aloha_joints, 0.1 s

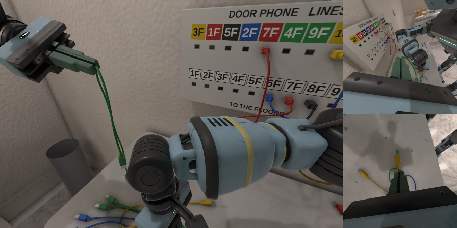R joints 130 7 -95 106 104 -96 42, 372 -4 817, -14 -22 -97, -84 55 0, 3. L joints 151 55 -95 89 -9 70 -97, 503 160 1149, -15 -95 -27, -83 27 -50, 3. Torso joints 283. Base. Head 2 31. Camera 242 3 1207, 86 3 -51, 3 -100 0
[2.633, 0.956, -1.660, 1.558, -0.155, 1.217, -1.685, 0.02, 2.271, 0.129, -1.661, 1.855, 1.815, -1.669, 0.726, 0.03, 0.283, 0.000, 0.000, 0.000, 0.035, 0.540]

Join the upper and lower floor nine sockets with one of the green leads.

[2.634, 0.960, -1.660, 1.562, -0.157, 1.214, -1.684, 0.00, 2.271, 0.128, -1.661, 1.853, 1.813, -1.671, 0.717, 0.00, 0.283, -0.001, 0.002, -0.005, 0.035, 0.540]
